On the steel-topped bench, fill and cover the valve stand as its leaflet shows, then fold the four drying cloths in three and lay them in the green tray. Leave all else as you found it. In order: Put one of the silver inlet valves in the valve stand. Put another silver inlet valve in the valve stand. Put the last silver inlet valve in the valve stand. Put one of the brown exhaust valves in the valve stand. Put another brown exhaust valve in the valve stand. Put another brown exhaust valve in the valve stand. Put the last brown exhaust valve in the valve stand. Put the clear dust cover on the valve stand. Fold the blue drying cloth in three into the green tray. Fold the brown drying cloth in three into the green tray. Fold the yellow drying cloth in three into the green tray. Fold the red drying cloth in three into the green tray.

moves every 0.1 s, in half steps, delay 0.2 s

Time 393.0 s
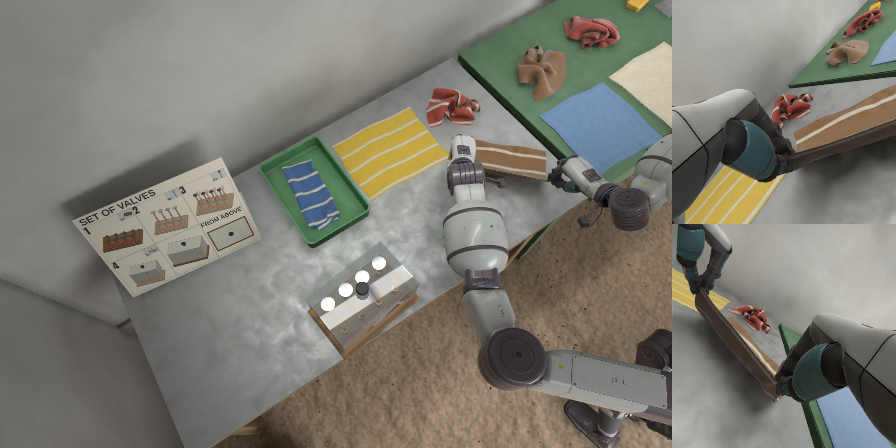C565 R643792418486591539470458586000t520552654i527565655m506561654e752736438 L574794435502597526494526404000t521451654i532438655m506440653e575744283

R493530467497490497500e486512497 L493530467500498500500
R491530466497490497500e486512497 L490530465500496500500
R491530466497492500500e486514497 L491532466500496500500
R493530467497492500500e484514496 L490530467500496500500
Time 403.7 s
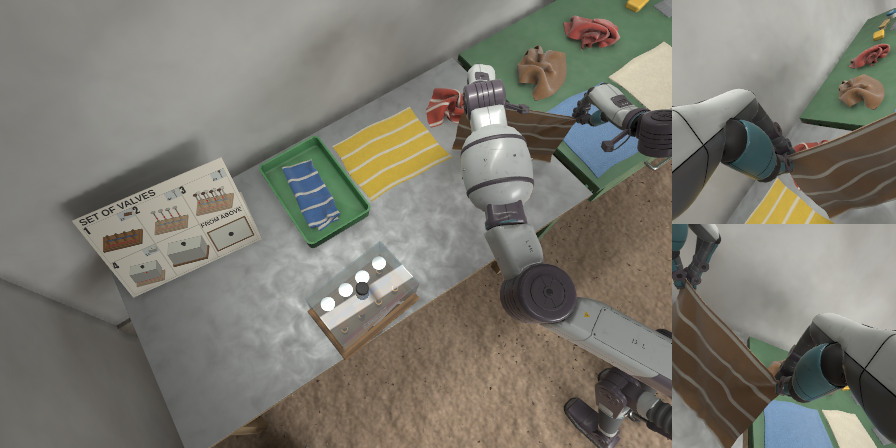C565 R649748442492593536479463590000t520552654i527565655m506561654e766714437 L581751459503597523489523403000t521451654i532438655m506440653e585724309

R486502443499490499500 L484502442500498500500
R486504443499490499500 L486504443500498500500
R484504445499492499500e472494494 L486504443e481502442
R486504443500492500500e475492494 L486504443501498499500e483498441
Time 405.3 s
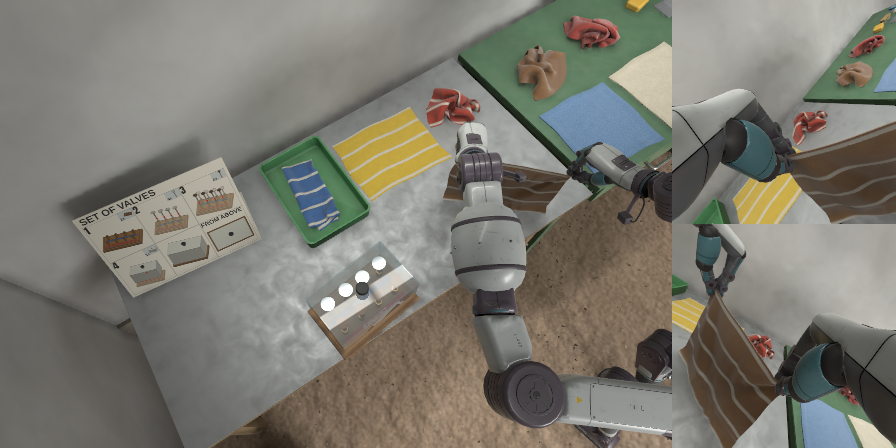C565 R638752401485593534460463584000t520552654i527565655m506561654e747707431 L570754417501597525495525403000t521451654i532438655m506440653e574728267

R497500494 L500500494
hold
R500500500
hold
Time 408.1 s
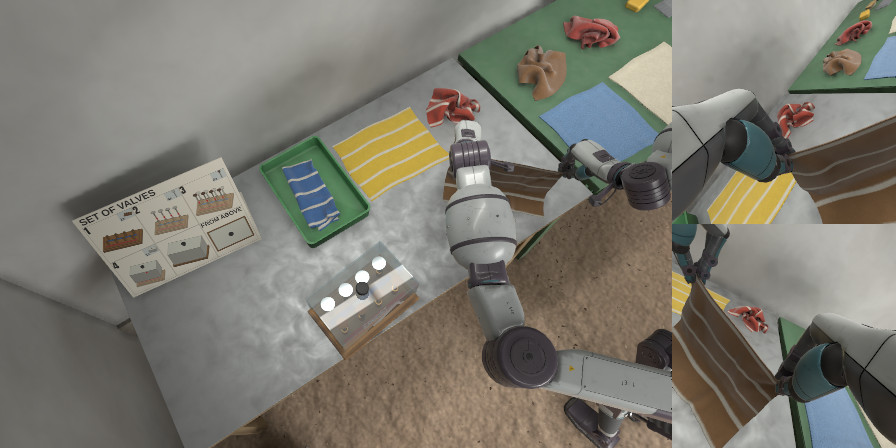C565 R642770416493597524476475594000t520552654i527565655m506561654e751713434 L574772433503599516489516402000t521451654i532438655m506440653e576733286

R509530531496508499500 L507528530496502501500
R509528528496508499500 L507528530
R507528530496508499500e511512506 L507530530497504500500
R507530530496508499500 L506530531
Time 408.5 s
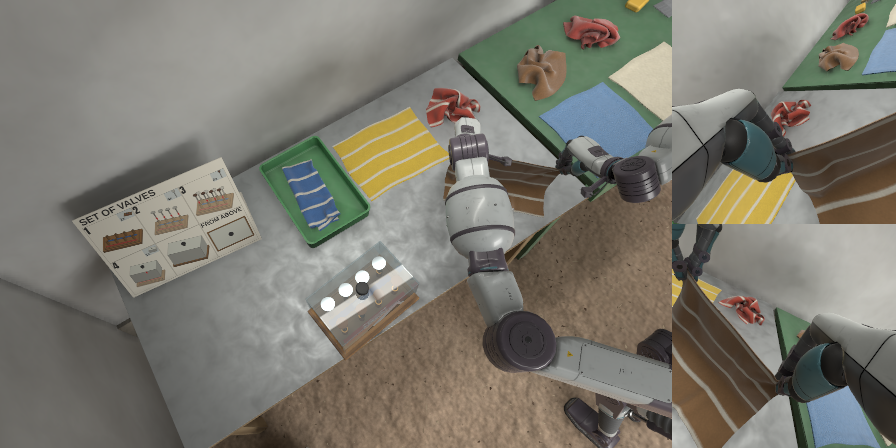C565 R644776422495598521481478596000t520552654i527565655m506561654e754718436 L575778439503599513487514402000t521451654i532438655m506440653e578735294

R507528530496508499500 L506526531497502503500
R509528528494508500500 L507528530496502501500
R509528531494510500500 L507528530
R509530531496510499500 L509530531497504500500
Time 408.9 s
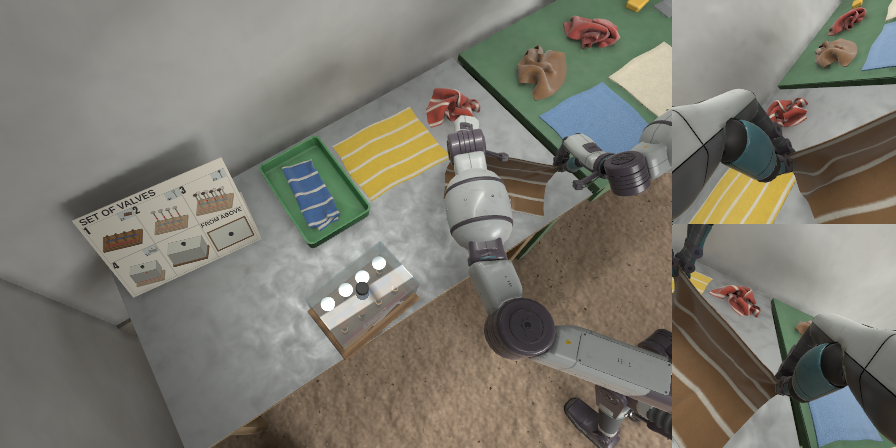C565 R645782428497598518486482597000t520552654i527565655m506561654e755721437 L576784445503599511485511402000t521451654i532438655m506440653e580737301

R507530530496508499500 L507528530
R509528528496508499500e508512506 L507528530497502503500e516504535
R510528530496506499500e510510504 L506528528497502503500e516504535
R510526530497506500500e508512503 L507526530
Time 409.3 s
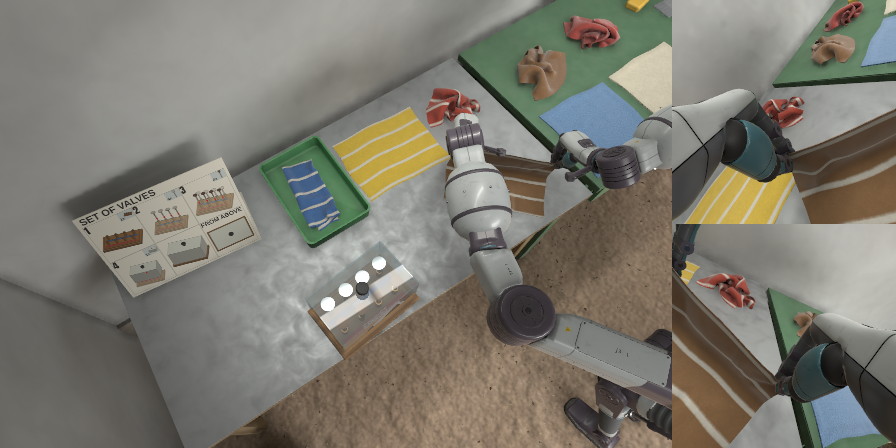C565 R647788434499599515492485599000t520552654i528565655m506561654e757725438 L578790450503600509483509402000t521451654i532438655m506440653e583740308

R510526530497504500500e513516504 L506528531497502500500
R509528528497504500500e513516504 L507530530
R509530531e513518504 L507530530
R507528530499502501500e511514503 L507526530499502501500
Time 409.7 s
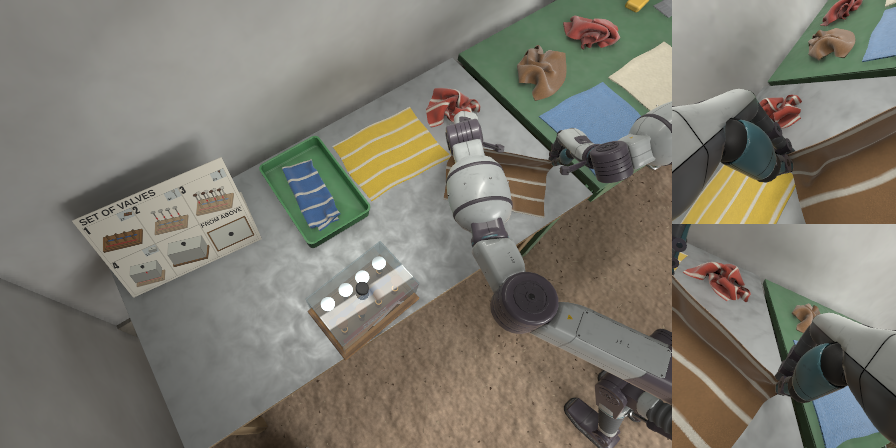C565 R648793439499599513496487599000t520552654i528565655m506561654e759728438 L580795456503600507481507402000t521451654i532438655m506440653e587742316

R509528528497502500500 L507526530
R510526530497504500500 L509526531
R510530533 L507530530499502501500
R509528531500504500500 L506528531
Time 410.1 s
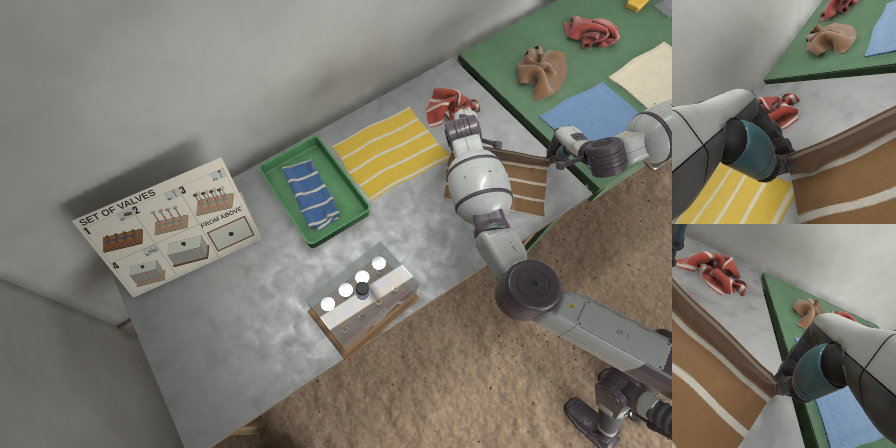C565 R650799445500599511498489599000t520552654i528565655m506561654e761731439 L581801462502600506481507402000t521451654i532438655m506440653e591745323

R509526528 L506524528
R507522524497502500500 L504524524
R506518520497502500500 L504518518499502501500
R504514516 L504514516
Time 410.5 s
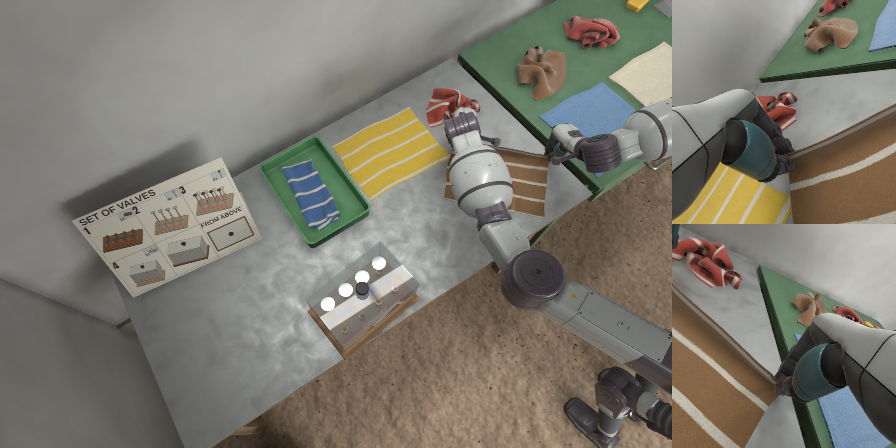C565 R651804451500600510500490600000t520552654i528565655m506561654e763734439 L582806468502600506480506402000t521451654i532438655m506440653e596748330

R504510510e500500500 L503510514
R503506508e503496500 L500508508
R501502504 L501504504
L499500501
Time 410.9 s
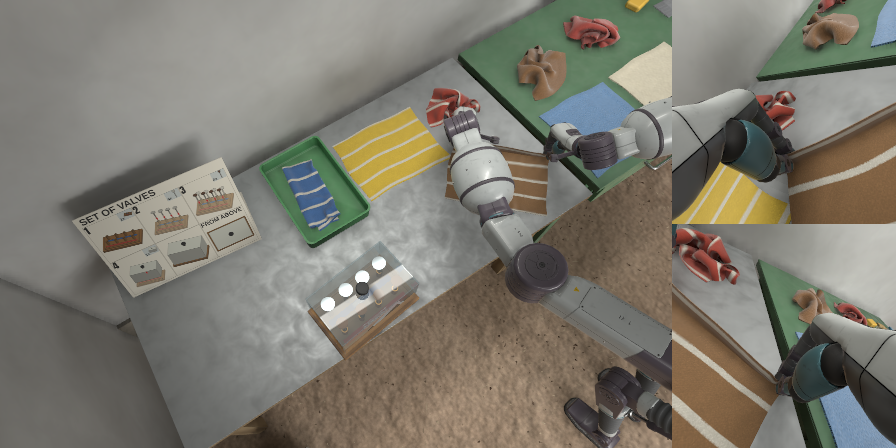C565 R652807454500600509500491600000t520552654i528565655m506561654e764735440 L583809471502600505479505402000t521451654i532438655m506440653e599750334

hold
hold
hold
Rt504528489i501481492m501493496 Lt504472488i497517492m500505497
Rt503510495i501495497m500504498 Lt502488494i498503497m500495499
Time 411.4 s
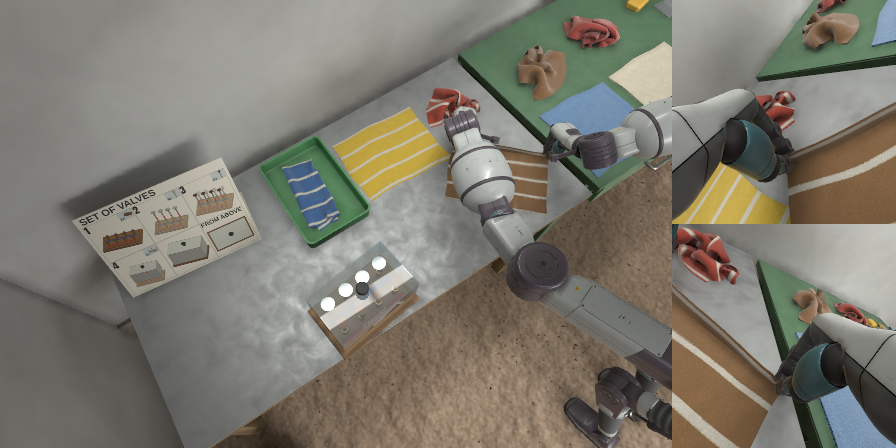C565 R652807454500600509500491600000t520552654i528565655m506561654e764735440 L583809471502600505479505402000t521451654i532438655m506440653e600750334

Rt501491499i501509499m500517501 Lt501507499i499488501m500483501
Rt501485500i501514500m500514500 Lt500514500i499483500m500486500
Rt501481500i502518500m500517501 Lt501517501i498483499m500483501
Rt500487501i502510500m500508500 Lt500512501i499489499m500491501
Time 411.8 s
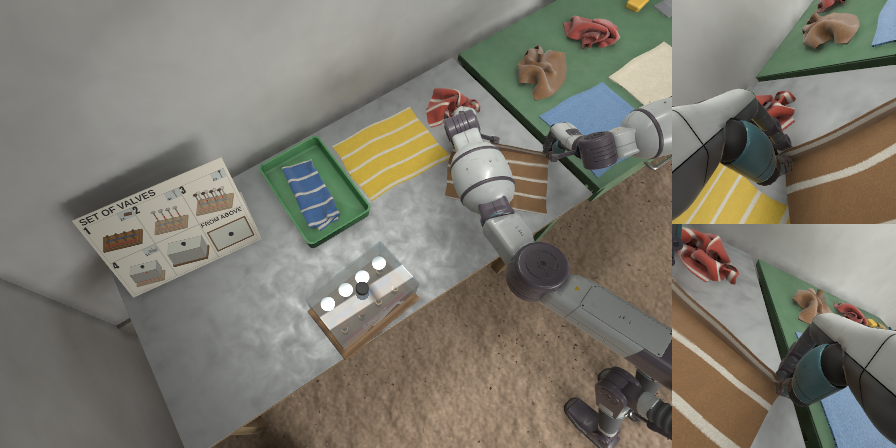C565 R652807454500600509500491600006t521546653i528572654m506573655e764735440 L583809471502600505479505402006t521455652i531429655m506427654e600750334

Rt500495500i501503499 Lt500504500i499496500m500495501
R500500500i500498500 Li500500501
Rt500501500m500499500 L501500501t500499500i500501500m500501500
R501500504 L501500504
R503500508 L503500508
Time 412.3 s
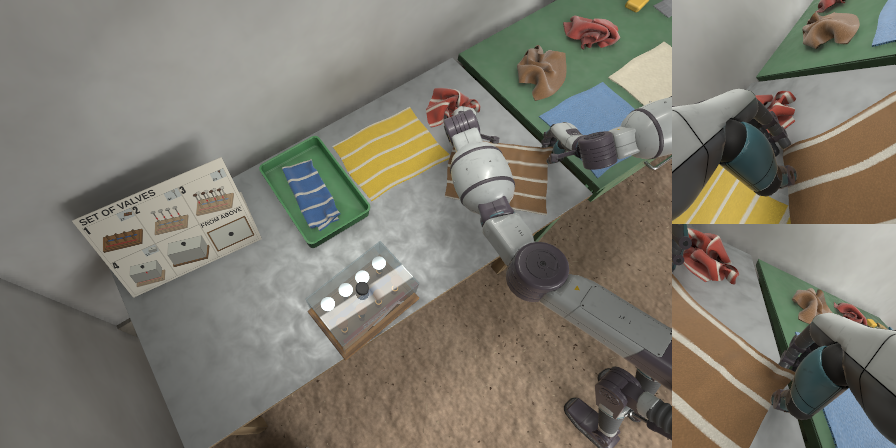C565 R652807454500600509500491600026t521535653i530581655m506581655e764735440 L583809471502600505479505402026t521465653i530418655m506419654e600750334

R504500513 L503500511
R504500516 L506500514
R504498518 L506498517
R504496518 L506498520
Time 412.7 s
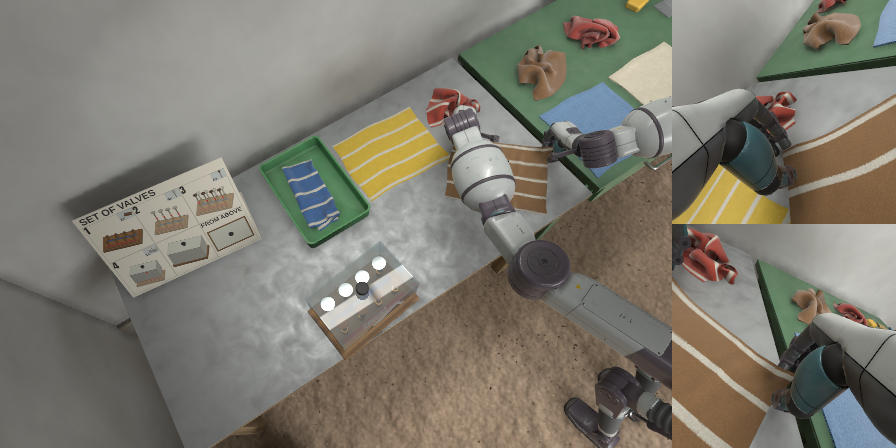C565 R652807456500600509500491600025t521535653i530580655m506580655e765735440 L583809473502600505479505402025t521465653i530419654m506419654e602750337

R506494520 L504496521
R504486518500498500500t500497500i500503500m500504500 L507486518500498500500t500504500i500496500m500495500
R500470514500494500500t500494500i500507500m500507500 L506470511500492500500t500508500i500492500m500492500
R497454508499488501500t500491500i500510500m500510500e517474500 L506452506500486500500t500511500i500489500m500489500e489462492
